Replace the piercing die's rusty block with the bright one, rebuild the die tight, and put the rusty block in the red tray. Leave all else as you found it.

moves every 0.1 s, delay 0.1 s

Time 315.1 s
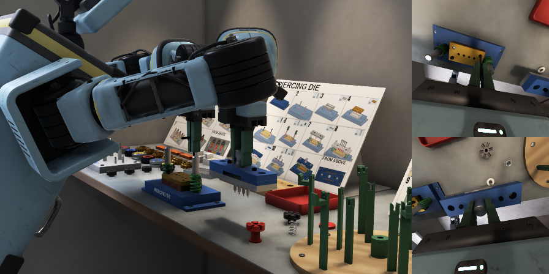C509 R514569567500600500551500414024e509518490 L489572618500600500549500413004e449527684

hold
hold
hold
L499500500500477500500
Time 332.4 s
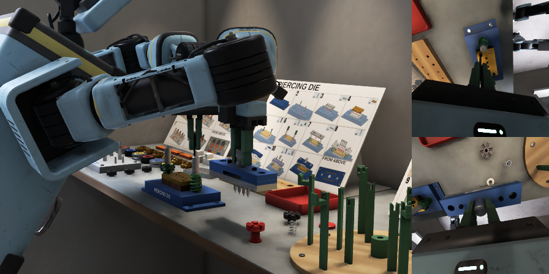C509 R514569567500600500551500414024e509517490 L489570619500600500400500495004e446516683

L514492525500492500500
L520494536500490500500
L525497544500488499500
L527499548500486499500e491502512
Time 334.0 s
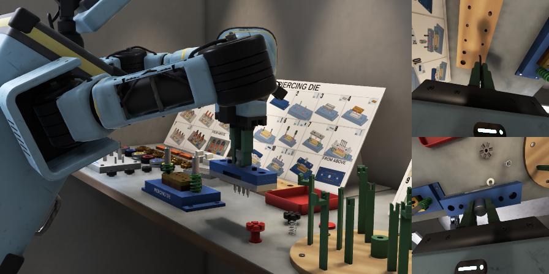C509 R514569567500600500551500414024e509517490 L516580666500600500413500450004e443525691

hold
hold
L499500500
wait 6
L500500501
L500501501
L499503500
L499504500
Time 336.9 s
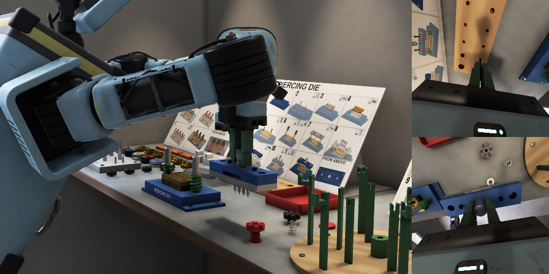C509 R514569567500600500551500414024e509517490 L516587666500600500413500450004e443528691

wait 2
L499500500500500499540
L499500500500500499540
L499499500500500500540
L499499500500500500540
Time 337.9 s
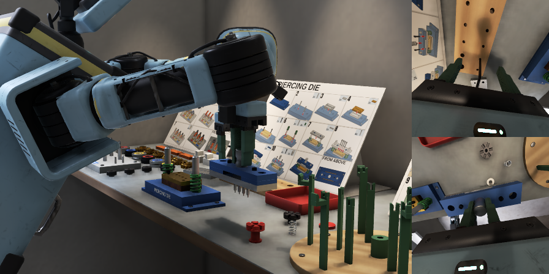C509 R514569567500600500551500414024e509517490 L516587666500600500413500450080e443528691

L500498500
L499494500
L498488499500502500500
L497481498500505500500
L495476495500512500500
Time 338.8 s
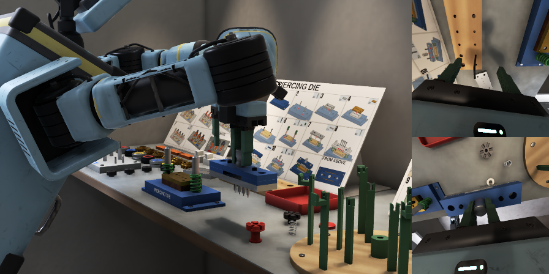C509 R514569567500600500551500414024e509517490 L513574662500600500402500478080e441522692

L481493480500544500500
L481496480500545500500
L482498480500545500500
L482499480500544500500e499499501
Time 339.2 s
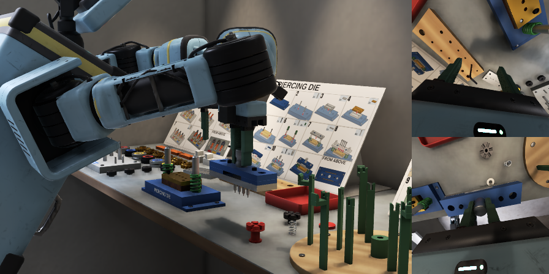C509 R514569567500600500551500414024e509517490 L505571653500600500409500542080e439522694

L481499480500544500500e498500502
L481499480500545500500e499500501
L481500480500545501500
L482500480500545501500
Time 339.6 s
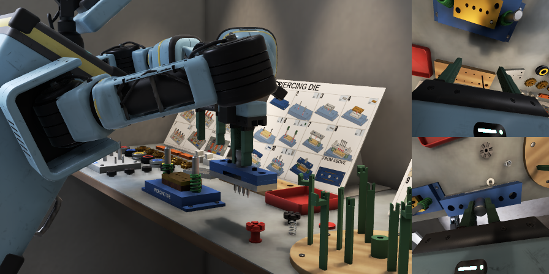C509 R514569567500600500551500414024e509517490 L498571645500600500455500589080e439522695

L482501480500544500500
L481502480499544500500
L481502480499545500500
L482504480500544500500
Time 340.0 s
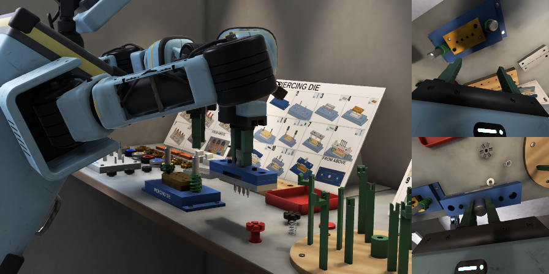C509 R514569567500600500551500414024e509517490 L490571636500600500519500598080e440524694

L483507481500543501500e505504496
L484509483500538501500
L487510486500531500500
L491509490500522500500
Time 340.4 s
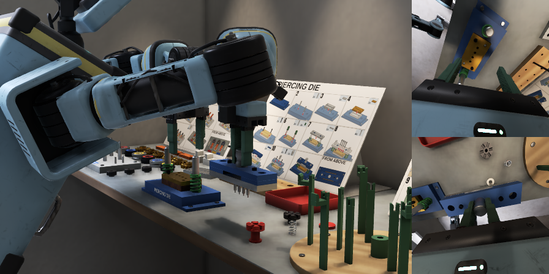C509 R514569567500600500551500414024e509517490 L483574628500600500573500568080e441526692

L494507495500512500500
L497505498500505500500
hold
hold
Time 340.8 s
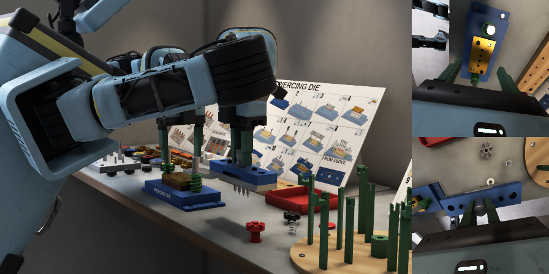C509 R514569567500600500551500414024e509517490 L481577625500600501587500550080e442528692

hold
L499500500
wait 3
L499503500499500500495
L499507500
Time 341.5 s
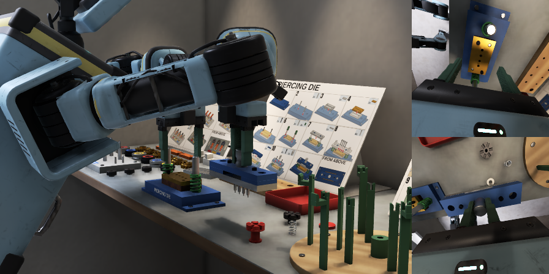C509 R514569567500600500551500414024e509517490 L481578625500600500587500550078e443528692

L499513500
L499518500500500499500
L499523500
L499526500
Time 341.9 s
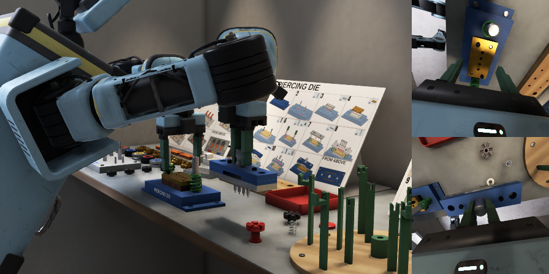C509 R514569567500600500551500414024e509517490 L481584625500600500587500550075e442532692

L499523500499500500500
L499518500
L499510500
L499506500
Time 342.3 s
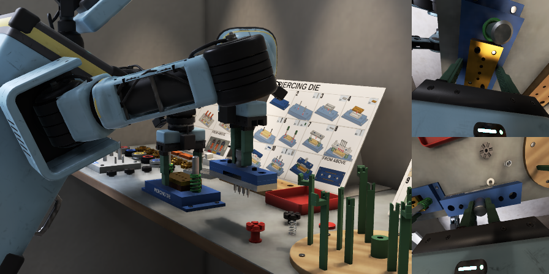C509 R514569567500600500551500414024e509517490 L481593625500600499587500550075e442537693

hold
hold
hold
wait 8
L499500500500500500460
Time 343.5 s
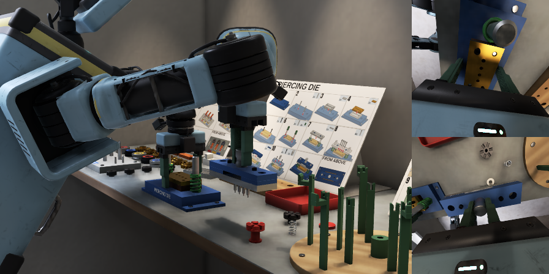C509 R514569567500600500551500414024e509517490 L481594625500600499587500550075e442538693

L499500500500500500460
L499500500500500500460
L499499500500500500460
L499499500500500500490
L499499500500500500490
L499499500500500500490
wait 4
L499497500
L499495500
L499492500
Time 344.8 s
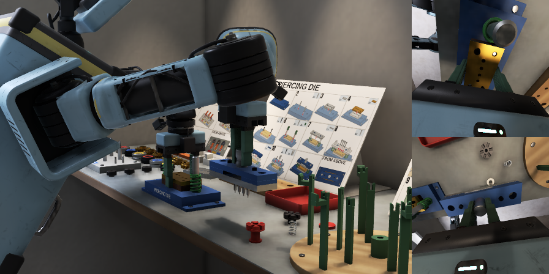C509 R514569567500600500551500414024e509517490 L481594625500600499587500550056e442538693

L499491500
hold
L499495500
L499492500
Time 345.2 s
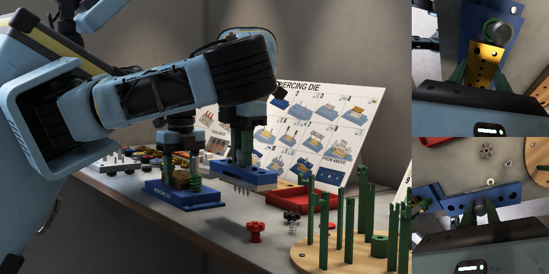C509 R514569567500600500551500414024e509517490 L480593625500600499587501550056e442538693

hold
hold
hold
L499493500
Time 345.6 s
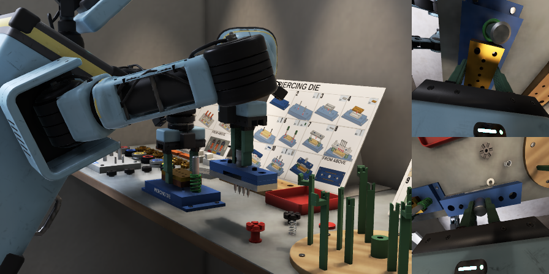C509 R514569567500600500551500414024e509517490 L481592625500600499587501550056e442537693

L500489500
L503481501e501488498
L507476504e500485499
L517474510e500486499
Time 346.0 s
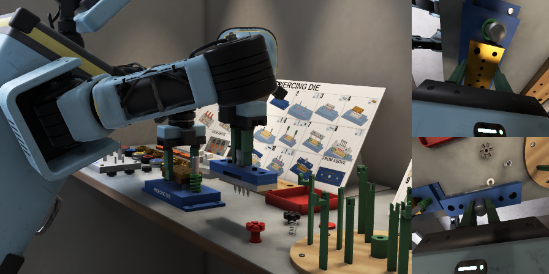C509 R514569567500600500551500414024e509517490 L481589625500600499587501550056e442535693

L526477515e501490498
L538482518e506492492
L547488519e510493487
L552493518
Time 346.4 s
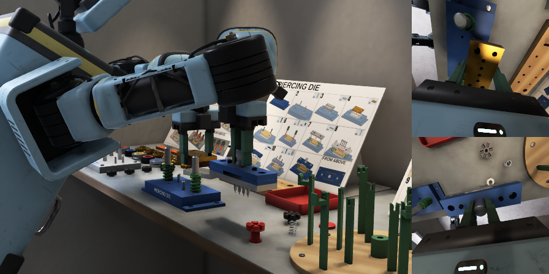C509 R514569567500600500551500414024e509517490 L493581631500600499587501550056e443531691

L554494517501500499500
L553496514
L551499512
L544505510
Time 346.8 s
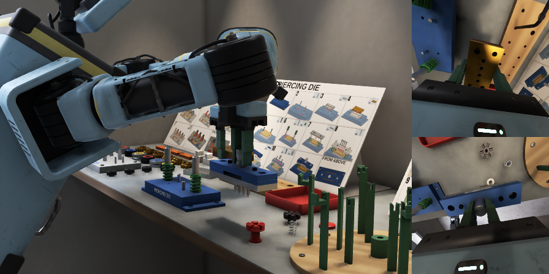C509 R514569567500600500551500414024e509517490 L516580638500600499587501550056e451530681

L538511509
L531518508
L522524506
L513525503
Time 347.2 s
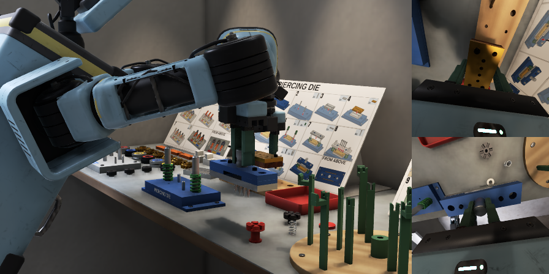C509 R514569567500600500551500414024e509517490 L533586643500600499587501550056e458534665

L505521501
L500513500
L498506499
L499500499
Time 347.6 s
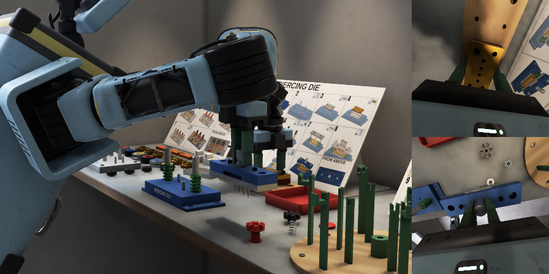C509 R515569567500600500551500414024e509517490 L536596644500600500587500550056e460539660

hold
hold
L499496500
hold
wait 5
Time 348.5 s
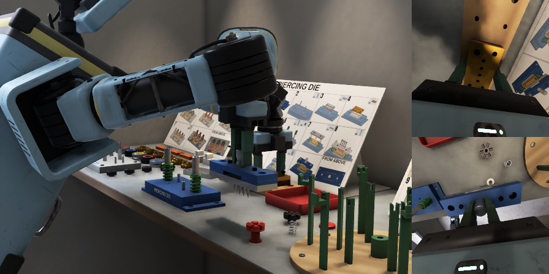C509 R514569567500600500551500414024e509517490 L536596644500600500587500550056e460539660

hold
L499496500500500500519
L499499500
hold
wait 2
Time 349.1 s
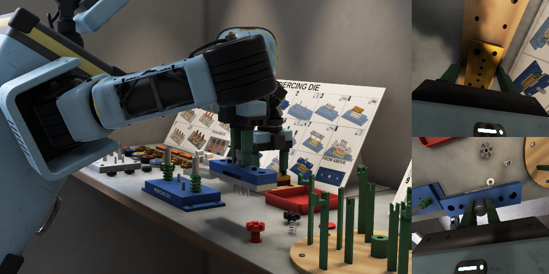C509 R514569567500600500551500414024e509517490 L536596644500600500587500550075e460539660

L499499500
L499496500
L497487501
L495475504500499500500
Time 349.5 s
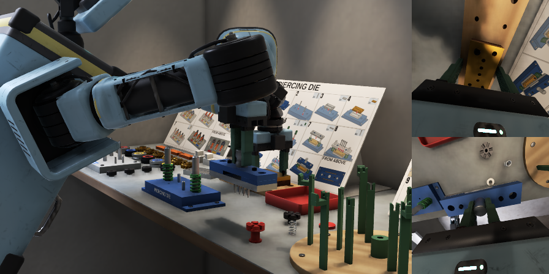C509 R514569567500600500551500414024e509517490 L536596644500600500587500550075e460539660

L490466511500497500500
L483462518500496500500
L475465527500495500500
L468472534500493500500
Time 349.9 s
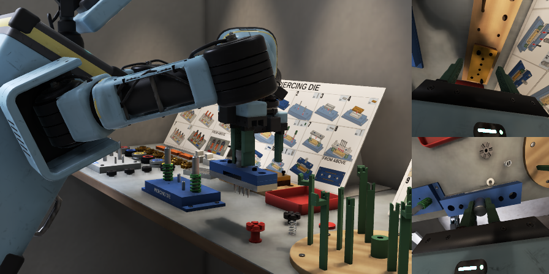C509 R514569567500600500551500414024e509517490 L532583648500600500585500553075e457532668

L463483540500492500500
L460491543499491500500
L459498544499491501500
L459502544500491501500
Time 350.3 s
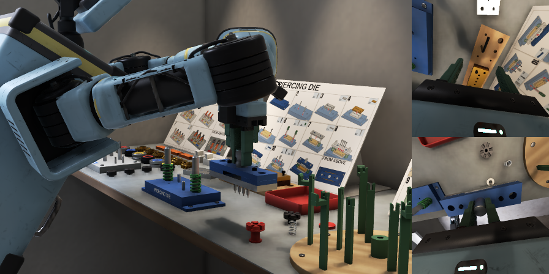C509 R514569567500600500551500414024e509517490 L518575664501600500579499562075e444529690

L461509542500491501500
L463515540500491501500
L468521535500493501500
L475524527500495500500
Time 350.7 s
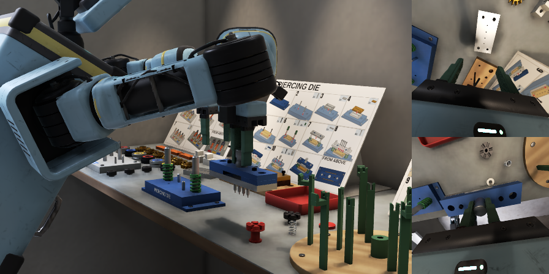C509 R514569567500600500551500414024e509517490 L501578682500600500570500572075e428531706

L483522517500496500500
L491514509
L496507503
hold
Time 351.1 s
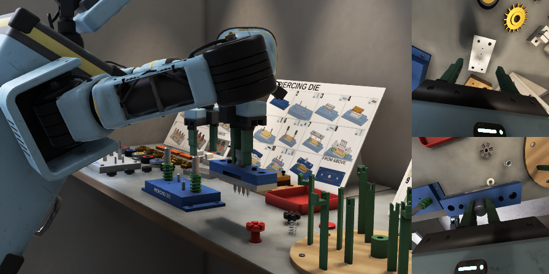C509 R514569567500600500551500414024e509517490 L494587690501600500565500576075e419536711

L499500500
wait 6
L500500500
hold
L500499500
hold
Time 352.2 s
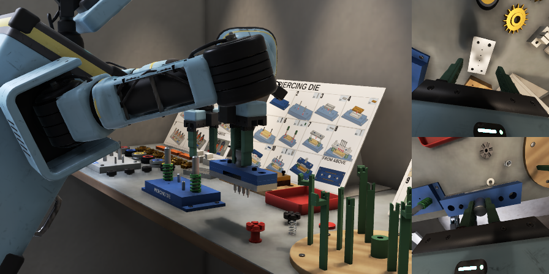C509 R514569567500600500551500414024e509517490 L494587690500600500565500576075e419536711

hold
L499500500
L499504500
L499509500
L499517500e500504500
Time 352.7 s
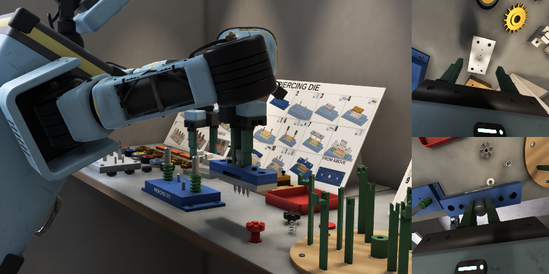C509 R514569567500600500551500414024e509517490 L494588690500600500565500576075e419537711

L499524500
L499525500
L500522500
L500515500
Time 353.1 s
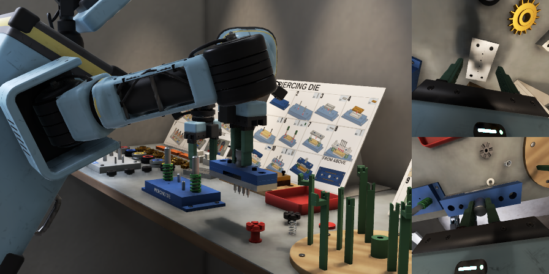C509 R514569567500600500551500414024e509517490 L494597690500600500565500576075e419540711

L499509500
hold
hold
hold
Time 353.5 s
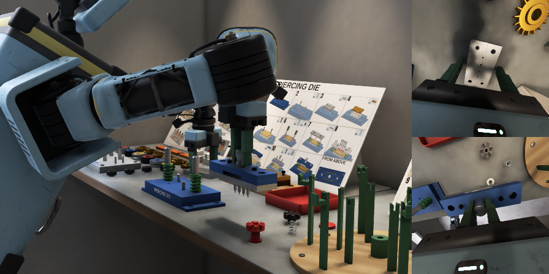C509 R514569567500600500551500414024e509517490 L494602690500600500565500576075e419542711

L499499500500500500460
L499500500500500500460
L499500500500500500460
L499500500500500500460
L500500500500500500490
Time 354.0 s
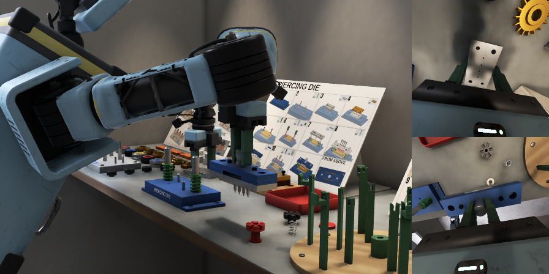C509 R514569567500600500551500414024e509517490 L494602690500600500565500576056e419542711

L500500500500500499490
L500500500500500499490
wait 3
L499497500
L499494500
L500486500
L500476500
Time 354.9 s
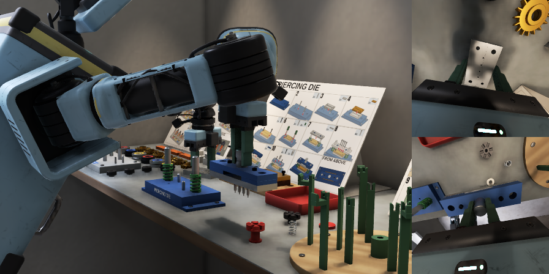C509 R514569567500600500551500414024e509517490 L494601690501600500565500576056e419542711

L499465499
L499456499
L499452496500501500500
L499454491500502500500
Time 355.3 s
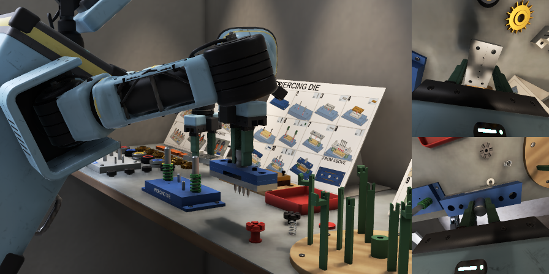C509 R514569567500600500551500414024e509517490 L494588690501600500565499576056e419536711

L499462480500503500500e507482495
L499472468500505500500e512485492
L499484456500507500500e515491490
L500491448500509500500e519494487
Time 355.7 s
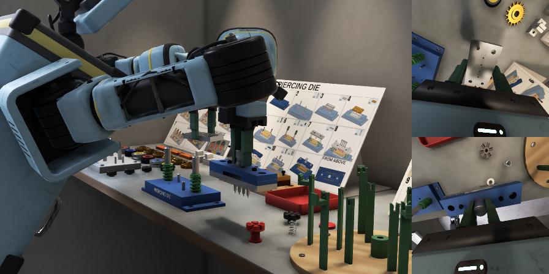C509 R514569567500600500551500414024e509518490 L494573682500600500569500573056e422529709

L500497444500510500500e524496483
L500498443500509500500e525496481
L500498443500509500500e524496480
L499499445500509500500e526498477
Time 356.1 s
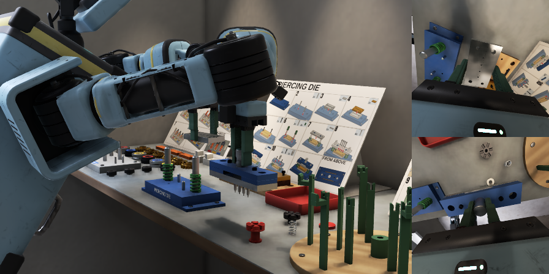C509 R514569567500600500551500414024e509517490 L495571659501600500578500563056e431527702

L499504450499508500500e523501478
L496511457499507500500e519504481
L489515465500505500500e512506488
L481518473500503500500e507507493
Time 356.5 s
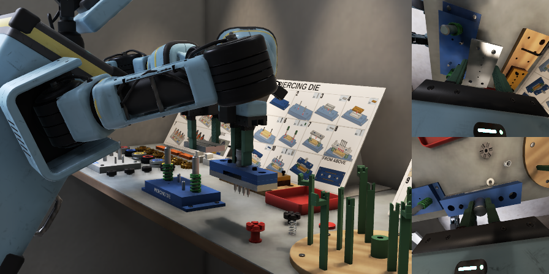C509 R514569567500600500551500414024e509517490 L494574637500600499585500553056e441528693

L475516479
L472514482
L476514487
L484511492
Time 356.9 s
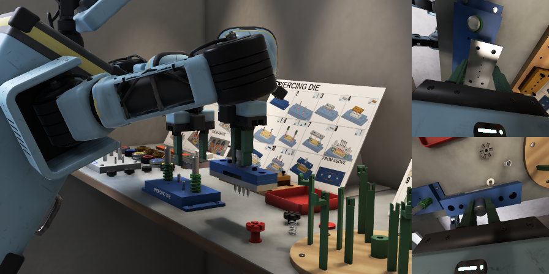C509 R514569567500600500551500414024e509517490 L485582627500600500586500550056e443531692

L492508496
L497506499
hold
L499499500
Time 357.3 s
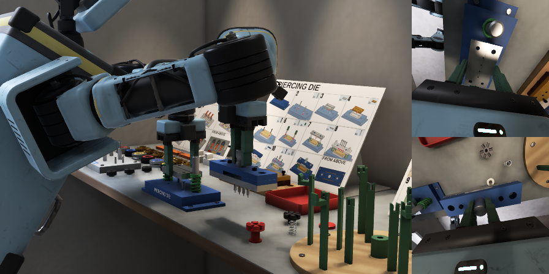C509 R514569567500600500551500414024e509517490 L481587624500600499586500550056e443534692

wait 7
L499498500
hold
L499500501
L498502501
L498503500
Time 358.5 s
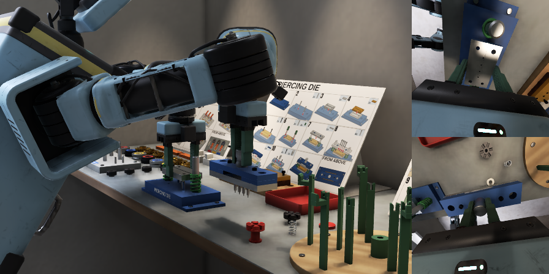C509 R514569567500600500551500414024e509517490 L481588625500600499586500550056e442534692

L499503499
L499503500
L499503500
L499503500
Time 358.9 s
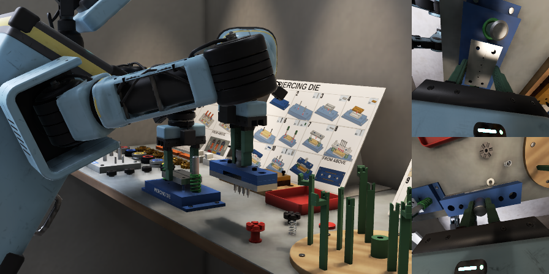C509 R514569567500600500551500414024e509517490 L481590624500600499586500550056e442536693

L499503500
L499503500
L499503500
L499503500
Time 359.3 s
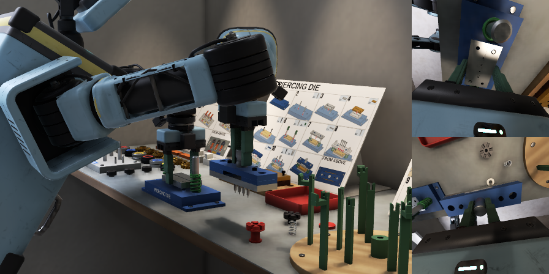C509 R514569567500600500551500414024e509517490 L481592625500600499586500550056e442537693

L499503500
L499502500
hold
hold
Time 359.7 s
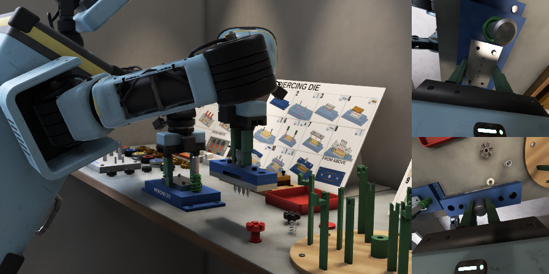C509 R514569567500600500551500414024e509517490 L481594625500600499586500550056e442538693

L499498500
hold
hold
hold
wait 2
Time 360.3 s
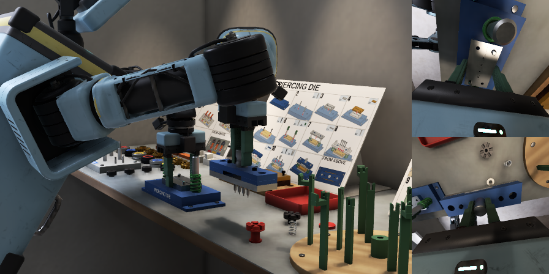C509 R514569567500600500551500414024e509517490 L481594625500600499586500550056e442538693

hold
hold
L499499500500500500519
hold
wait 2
